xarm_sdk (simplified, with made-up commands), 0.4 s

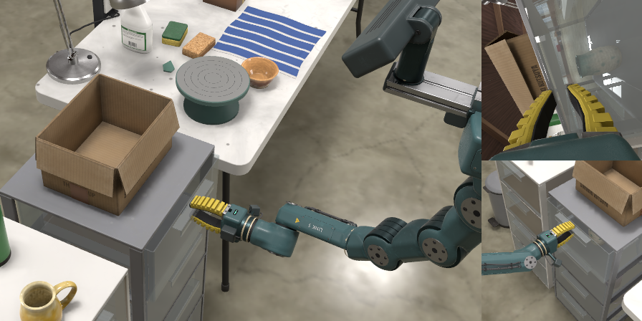R 618 -97 185, 100 -1 -2, -2 0 -100, 21. Camera 114 1011 1557, 24 -67 -70, -91 -40 8
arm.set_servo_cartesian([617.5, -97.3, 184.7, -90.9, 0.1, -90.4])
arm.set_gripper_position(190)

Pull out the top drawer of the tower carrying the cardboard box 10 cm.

arm.set_servo_cartesian([564.7, -97.1, 185.7, -91.2, 0.1, -90.4])
arm.set_gripper_position(16)
